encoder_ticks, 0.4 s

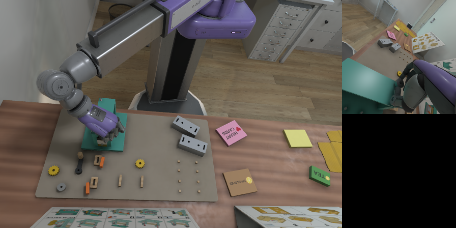R joints 53 83 229 32 -101 -117, 505 -454 113, -1 0 -100, 41 91 0, 7, tips 17 30 104, 18 67 105, 7 36 87, -9 31 78, -18 32 70. Torso joints 697. Base. Camera 885 -457 766, -52 28 -81, 23 96 18
2651,2996,229,2417,894,717,7,17,30,104,18,67,105,7,36,87,-9,31,78,-18,32,70,697,0,0,2048

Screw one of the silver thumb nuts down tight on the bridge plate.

2671,2984,129,2453,1252,1195,0,18,36,101,19,57,101,7,33,80,-8,30,72,-16,32,64,697,0,0,2048
